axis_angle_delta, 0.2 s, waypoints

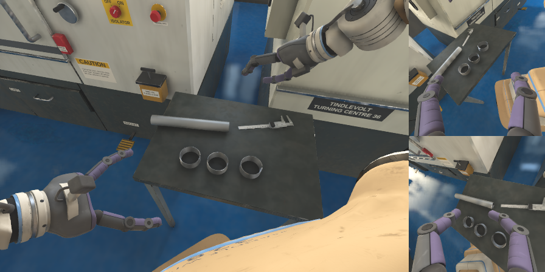R 388 -365 1042, 62 21 -75, -28 -84 -46, 52, tips 0 -39 146, 0 30 145. L 278 -3 991, 14 -77 -62, -97 1 -23, 126, tips 0 75 146, 0 -74 147. Camera 85 -38 1355, 52 -29 -80, -49 -87 0

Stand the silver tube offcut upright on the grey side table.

right position: 1.2 0.6 -4.7; rotation: 0.57 0.28 -0.77 24.8; gripper: 5.7; thumb: 0.0 0.2 0.0; index: 0.0 0.7 0.1
left position: 0.0 0.0 0.0; rotation: -0.87 -0.47 -0.14 0.1
